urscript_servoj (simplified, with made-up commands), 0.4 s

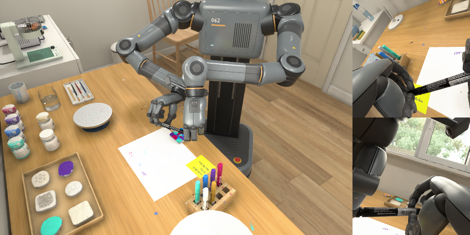R joints 45 58 -72 118 -17 -94 125, 609 -186 122, 70 -11 -71, 53 -58 62, 0, tips 15 33 107, 25 55 108, 6 44 65, -12 42 110. L joints 71 17 -60 83 40 -96 79, 620 -73 115, -13 2 -99, -98 -18 12, 0, tips 18 -38 107, 25 -58 110, 6 -45 113, -14 -43 56. Torso joints 528. Camera 1234 49 708, -74 -21 -64, -24 97 -3
right: servoj([0.7880, 1.0062, -1.2647, 2.0583, -0.3046, -1.6450, 2.1771])
right: rq_move(255)
right: set_thumb([0.015, 0.033, 0.107])
right: set_index([0.025, 0.055, 0.108])
right: set_middle([0.006, 0.044, 0.065])
right: set_ring([-0.012, 0.042, 0.110])
left: servoj([1.2355, 0.2994, -1.0516, 1.4442, 0.6946, -1.6830, 1.3775])
left: rq_move(255)
left: set_thumb([0.018, -0.038, 0.107])
left: set_index([0.025, -0.058, 0.110])
left: set_middle([0.006, -0.045, 0.113])
left: set_ring([-0.014, -0.043, 0.056])
set_torso([0.528])

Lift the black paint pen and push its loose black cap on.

right: servoj([0.7877, 1.0072, -1.2647, 2.0589, -0.3049, -1.6443, 2.1771])
right: set_thumb([0.019, 0.047, 0.100])
right: set_index([0.024, 0.043, 0.100])
left: set_thumb([0.020, -0.046, 0.102])
left: set_index([0.024, -0.043, 0.100])
left: set_middle([0.006, -0.049, 0.119])
left: set_ring([-0.013, -0.042, 0.057])
